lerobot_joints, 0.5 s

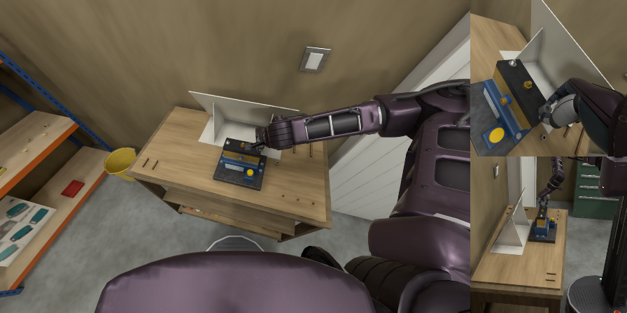R joints 98 41 -119 127 41 -66 95, 456 -88 194, -1 0 -100, 99 12 -1, 5, tips 13 28 104, 13 54 105, 5 37 55, -8 35 49, -18 34 45. Torso joints 785. Base. Head 0 57. Camera 120 -3 653, 54 0 -84, 0 -100 0
{"j1.pos": 98.1, "j2.pos": 41.4, "j3.pos": -118.9, "j4.pos": 126.9, "j5.pos": 40.7, "j6.pos": -65.5, "j7.pos": 95.4, "grip.pos": 6, "thumb_x.pos": 13.5, "thumb_y.pos": 28.4, "thumb_z.pos": 104.4, "index_x.pos": 12.6, "index_y.pos": 54.5, "index_z.pos": 105.0, "middle_x.pos": 5.4, "middle_y.pos": 37.3, "middle_z.pos": 55.5, "ring_x.pos": -8.1, "ring_y.pos": 35.4, "ring_z.pos": 49.2, "little_x.pos": -17.9, "little_y.pos": 34.0, "little_z.pos": 44.7, "t1.pos": 785.0, "forward.pos": 0.0, "left.pos": 0.0, "turn_left.pos": 0.0, "pan.pos": 0.0, "tilt.pos": 57.2}

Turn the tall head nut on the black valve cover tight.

{"j1.pos": 109.9, "j2.pos": 11.8, "j3.pos": -132.4, "j4.pos": 110.3, "j5.pos": 80.8, "j6.pos": -82.0, "j7.pos": 157.0, "grip.pos": 0, "thumb_x.pos": 13.5, "thumb_y.pos": 39.4, "thumb_z.pos": 101.2, "index_x.pos": 14.6, "index_y.pos": 43.1, "index_z.pos": 102.0, "middle_x.pos": 5.4, "middle_y.pos": 37.3, "middle_z.pos": 53.5, "ring_x.pos": -9.1, "ring_y.pos": 36.4, "ring_z.pos": 47.0, "little_x.pos": -17.9, "little_y.pos": 35.0, "little_z.pos": 43.7, "t1.pos": 784.6, "forward.pos": 0.0, "left.pos": 0.0, "turn_left.pos": 0.0, "pan.pos": 0.0, "tilt.pos": 57.1}
